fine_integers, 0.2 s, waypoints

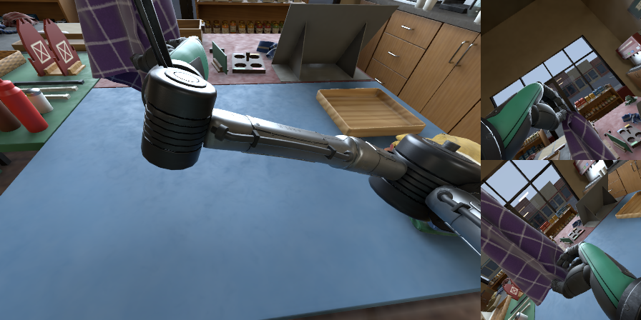R 560 91 263, 69 70 -17, 72 -70 1, 32, tips 15 24 124, 21 71 125, 4 73 125, -13 70 122, -28 72 109. L 600 114 583, 80 -19 -58, -56 12 -82, 0, tips 16 -45 122, 21 -56 125, 4 -55 124, -12 -52 122, -28 -53 109. Base. Head -6 30. Camera 206 -9 377, 70 -9 -71, -10 -99 3
56007,9112,26289,-19191,-8167,-16208,3233,1524,2441,12390,2123,7055,12506,378,7293,12482,-1255,7000,12174,-2795,7241,10945,60010,11361,58287,-14846,18545,-9692,0,1555,-4510,12175,2144,-5601,12503,382,-5463,12443,-1213,-5178,12163,-2763,-5346,10916,0,0,0,-1052,5214

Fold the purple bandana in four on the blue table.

55754,9246,26245,-19189,-8168,-16208,2693,1521,2566,12422,2123,6736,12540,377,6898,12515,-1255,6500,12174,-2795,6741,10945,60019,11357,58275,-14844,18544,-9693,56,1660,-5496,11766,2018,-4840,12206,401,-5355,12349,-1214,-5171,12164,-2755,-5342,10917,0,1,0,-1051,5213
